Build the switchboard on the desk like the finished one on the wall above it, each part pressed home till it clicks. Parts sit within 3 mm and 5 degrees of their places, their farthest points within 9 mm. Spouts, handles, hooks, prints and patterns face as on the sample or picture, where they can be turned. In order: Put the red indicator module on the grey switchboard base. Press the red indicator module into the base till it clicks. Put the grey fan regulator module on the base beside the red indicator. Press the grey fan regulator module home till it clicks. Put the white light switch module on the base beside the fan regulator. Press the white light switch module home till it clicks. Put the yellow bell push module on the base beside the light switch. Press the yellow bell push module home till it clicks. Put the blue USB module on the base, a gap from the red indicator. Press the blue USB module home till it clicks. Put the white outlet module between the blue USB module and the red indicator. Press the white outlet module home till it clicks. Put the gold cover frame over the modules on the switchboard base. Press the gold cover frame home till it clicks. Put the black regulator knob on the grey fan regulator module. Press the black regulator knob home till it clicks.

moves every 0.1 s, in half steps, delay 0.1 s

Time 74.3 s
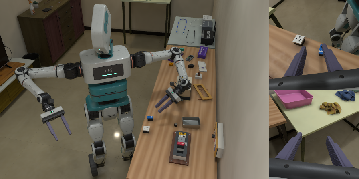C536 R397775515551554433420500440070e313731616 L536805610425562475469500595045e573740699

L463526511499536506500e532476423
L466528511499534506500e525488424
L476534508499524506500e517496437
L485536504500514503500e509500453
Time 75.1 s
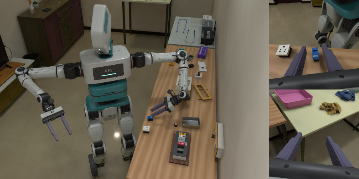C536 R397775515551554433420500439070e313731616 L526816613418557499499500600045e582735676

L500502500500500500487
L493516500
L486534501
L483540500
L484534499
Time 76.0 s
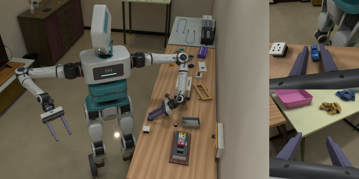C536 R397775515551554433420500440070e313731616 L523824613418557499499500600032e582737671

hold
hold
hold
hold
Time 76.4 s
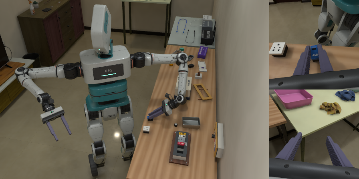C536 R397775515551554433420500439070e313731616 L523824613418557499499500600020e582737671

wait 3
L504474495500496500500
L510450490500490500500
L524436479500480497500
L539432468500470497500
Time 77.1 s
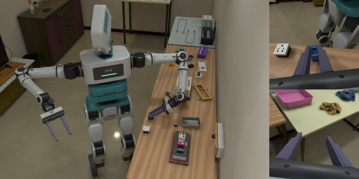C536 R397775515551554433420500439070e313731616 L524819612418558496495500600020e582736675

L545436463500464500500
L545442461500464500500
L547446459500464497500
L547448459500462497500
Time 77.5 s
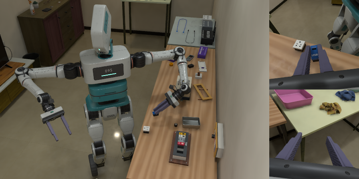C536 R397775515551554433420500439070e313731616 L533805604423559476471500596020e578734688

L547448459502462499500
L545448461502464499500
L544452459500464497500
L543458460499462498500
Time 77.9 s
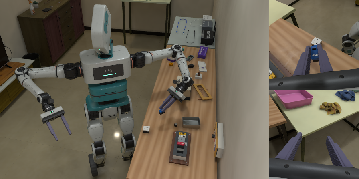C536 R397775515551554433420500439070e313731616 L544793596434561457445500584020e575734696

L538464461500462500500e487506522
L535470461500462500500
L533474460500462500500
L528480461502464499500
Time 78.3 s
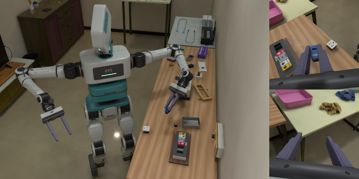C536 R397775515551554433420500439070e313731616 L552785587449562440424500565020e572734701

L527486460502464499500
L525492461500462500500
L521496462500462500500
L518498461500462500500
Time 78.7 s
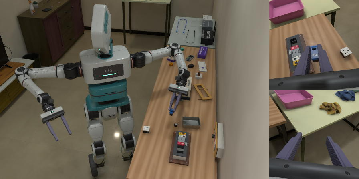C536 R397775515551554433420500440070e313731616 L558782578468562429409500541020e572732701

L515504461498462501500
L513508460498462501500
L511512462500462500500
L511516462500462500500
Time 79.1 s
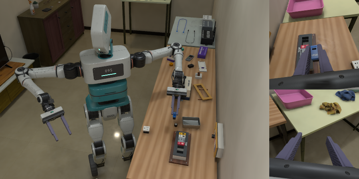C536 R397775515551554433420500440070e313731616 L562782570489562422401500514020e575730696

L510516460497462500500
L510516460497460500500
L513516460497460500500
L511516462497462500500
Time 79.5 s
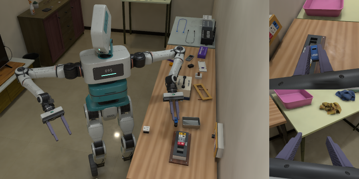C536 R397775515551554433420500440070e313731616 L563786561511562422401500486020e580732684

L510518460497462500500
L508518461499460498500e510516397
L508518461499460498500e502514393
L508518461499462498500e492516393
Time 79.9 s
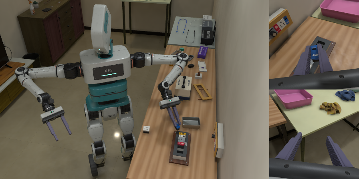C536 R397775515551554433420500440070e313731616 L566790551536560429411500455020e583737658

L508520464500462500500e484516396
L507518462500462500500
L507516462499462498500
L505518464499464498500
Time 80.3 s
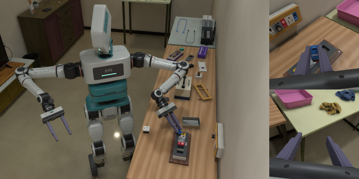C536 R397775515551554433420500440070e313731616 L567795543555560442427500431020e578741635

L505520464499464498500
L505520464499464498500
L505520464499464498500e447500417
L505520464499464498500e440488417
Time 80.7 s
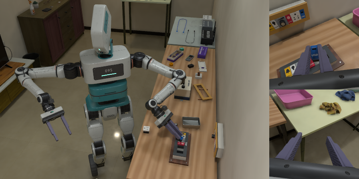C536 R397775515551554433420500440070e313731616 L569798536568559457446500416020e570745621

L507520462499464498500e434492422
L505528466500466500500e431498432
L503534478500476500500e445502451
L502532486497486500500
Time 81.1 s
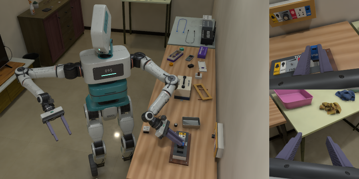C536 R397775515551554433420500440070e313731616 L570804528578558477471501404020e556743604

L502520493
hold
hold
hold
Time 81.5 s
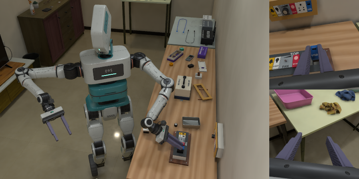C536 R397775515551554433420500440070e313732616 L570808526580557481478499403020e551745600

L498514501
L498526501
L498528501
L498522501
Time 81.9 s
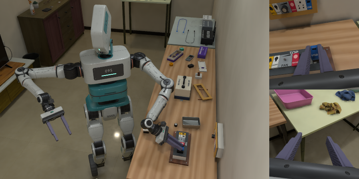C536 R397775515551554433420500439070e313732616 L570811526580557481477500403020e551746600

L498514501
L500506500
hold
hold
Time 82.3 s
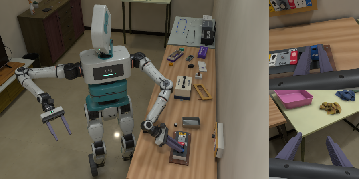C536 R397775515551554433420500439070e313731616 L570814526580557481477499403020e550748600

L500506500
L500510500501500502512
L500510500
hold
hold
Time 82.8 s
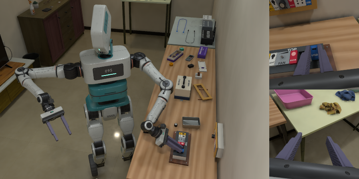C536 R397775515551554433420500439070e313731616 L570815526580558481477500403020e550749600

L500496500
L498474501
L498456501
L500468500
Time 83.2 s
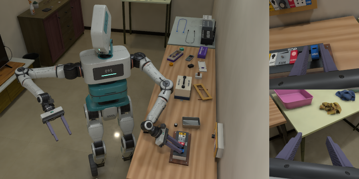C536 R397775515551554433420500439070e313732616 L570813526579558481477500403032e550748600

L500490500
hold
L500498500500500500468
L500500500
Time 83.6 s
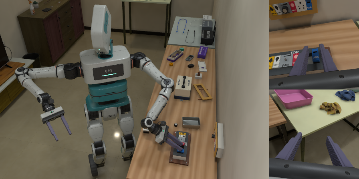C536 R397775515551554433420500439070e313732616 L569809526579558481477500403032e551746600

hold
hold
hold
hold
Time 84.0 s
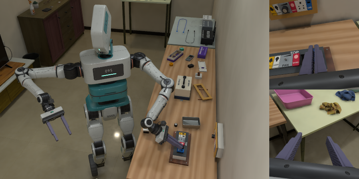C536 R397775515551554433420500439070e313731616 L569809526579558481477500403000e551746600

L500502500
L498516501
L497534502
L497542502
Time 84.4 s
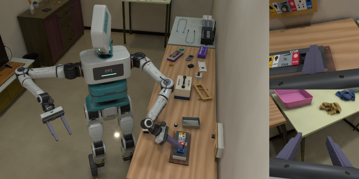C536 R397775515551554433420500439070e313731616 L569811526579558481477500403000e551746600

L498542504
L496548505
L498550504
L495552506
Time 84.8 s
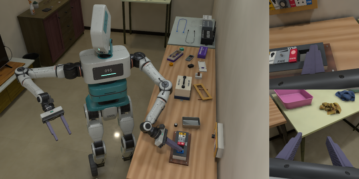C536 R396775515551554433420500439070e313731616 L569816526581555480478498403000e549750600

hold
hold
L499552508507502510500
hold
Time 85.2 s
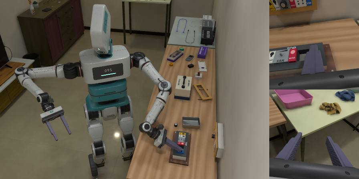C536 R396775515551554433420500439070e313731616 L569816526582553480478498403000e548751599

L499548508
L498528504
L500502500
L502478503507504510500
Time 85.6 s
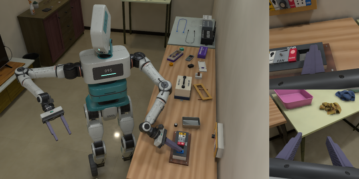C536 R397775515551554433420500439070e313732616 L568816526581555480477499403000e548751599

L500456510502510506540
L490454527502520506540
L485468539502530506540e569458555
L484484545502536506540
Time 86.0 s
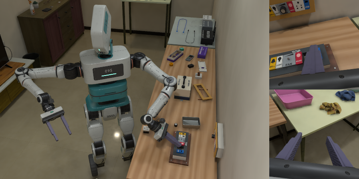C536 R397775515551554433420500439070e313732616 L567807531575559470463500407000e560742607

L483494548505536506540
L483500548505536506540
L482500546504536505531
L482500546504536505500
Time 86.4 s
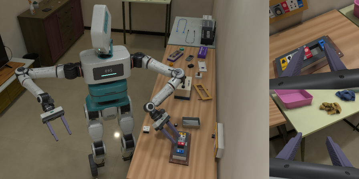C536 R397775515551554433420500439070e313731616 L563806540563563454441500419065e570739619

L482500546505536504500
L482498546505536504500
L482500546506538505500
L482500546506538505500
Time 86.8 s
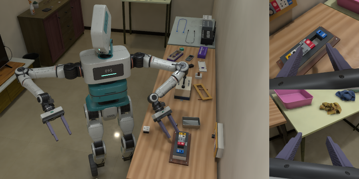C536 R397775515551554433420500439070e313731616 L559806550546566441421500439067e579736637

L481500544505536504500
L480500543504536502500
L479500541504536502500
L480500540504536502500
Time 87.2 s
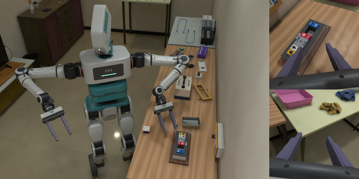C536 R397775515551554433420500439070e313731616 L555806560527569433407500463067e583735657

L481500537504538502500
L480500533503538500500
L477502530503538500500
L476504528503538500500
